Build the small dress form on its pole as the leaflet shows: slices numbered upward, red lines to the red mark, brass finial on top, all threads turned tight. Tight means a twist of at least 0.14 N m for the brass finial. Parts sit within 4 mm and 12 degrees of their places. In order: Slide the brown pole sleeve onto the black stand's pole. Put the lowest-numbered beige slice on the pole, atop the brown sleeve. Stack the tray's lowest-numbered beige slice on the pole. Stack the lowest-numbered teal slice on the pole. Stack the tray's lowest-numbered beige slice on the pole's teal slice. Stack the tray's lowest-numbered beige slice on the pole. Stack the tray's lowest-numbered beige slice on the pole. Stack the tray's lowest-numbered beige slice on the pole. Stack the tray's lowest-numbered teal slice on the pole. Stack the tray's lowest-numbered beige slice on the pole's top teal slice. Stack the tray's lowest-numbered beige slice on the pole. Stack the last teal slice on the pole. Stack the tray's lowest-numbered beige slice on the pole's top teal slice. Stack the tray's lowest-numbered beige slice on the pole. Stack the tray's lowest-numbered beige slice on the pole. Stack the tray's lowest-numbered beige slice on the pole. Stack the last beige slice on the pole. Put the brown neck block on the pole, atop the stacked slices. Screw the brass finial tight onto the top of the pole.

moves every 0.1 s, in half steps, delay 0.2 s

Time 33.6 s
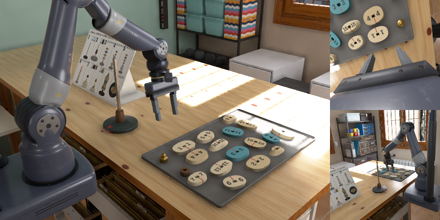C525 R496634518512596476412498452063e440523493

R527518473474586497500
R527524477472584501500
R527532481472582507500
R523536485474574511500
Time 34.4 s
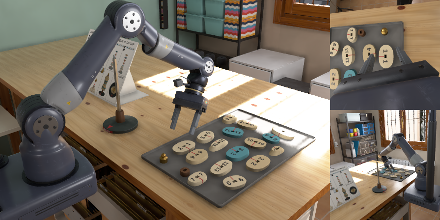C525 R507645510459578454425499566063e471550503

R498508498498510502500
R498502498
hold
R500500498500500500500
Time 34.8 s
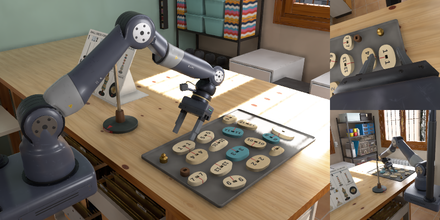C525 R507647510453576455431500573063e474553503

hold
hold
hold
R498498500
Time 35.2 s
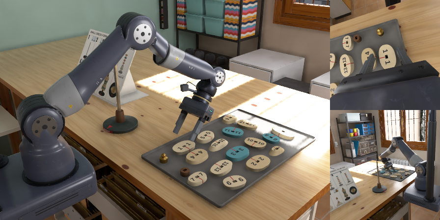C525 R507648510453576455431500573063e474554503

hold
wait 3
R500498496502486496500
R500498494506470494538
R498498496512454492500
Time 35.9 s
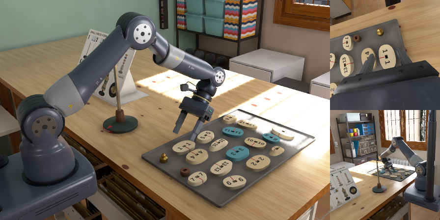C525 R507647510455577454428500570063e473553503

R502500496516440491500
R504500494518428491500
R504498494518420493500
R504498496520416497500
